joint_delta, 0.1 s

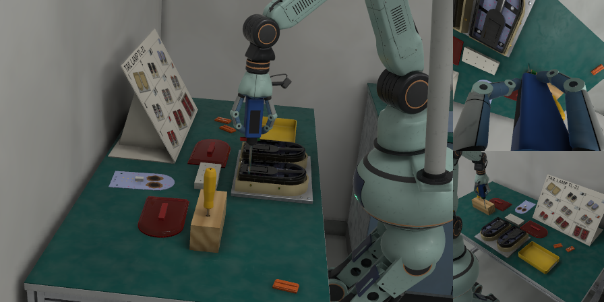R joints -27 10 109 -2 52 -64, 382 203 241, 1 5 -100, -2 100 5, 35, tips 0 -21 143, 29 6 145, -21 16 145. Torso joints 275. Base. Camera 321 1789 871, 7 -91 -40, -99 -10 6

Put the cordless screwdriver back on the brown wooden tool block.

R478562402501531570485t499524486i458484472m536477472 B500500500
